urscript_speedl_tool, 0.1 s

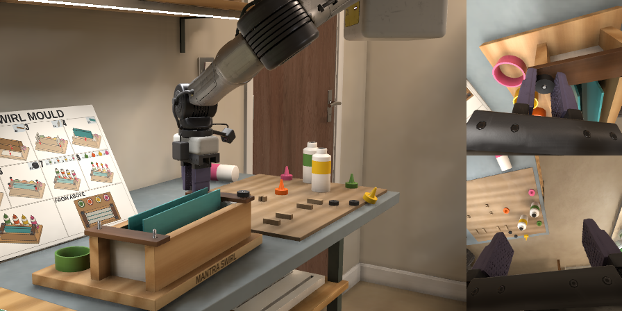R 134 -128 1981, 0 100 0, 52 0 85, 94. L -76 268 1257, 0 100 -1, 62 0 -79, 23. Base. Camera 388, 0 16 99, 100 0 0

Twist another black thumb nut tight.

speedl(in_tool([0.000, 0.000, 0.000, 0.00, 0.00, 0.00]), a=5) # right
rq_move(0) # right
speedl(in_tool([0.007, 0.000, 0.001, -0.04, 0.06, 1.90]), a=5) # left
rq_move(217) # left
set_base([0.000, 0.000, 0.00])
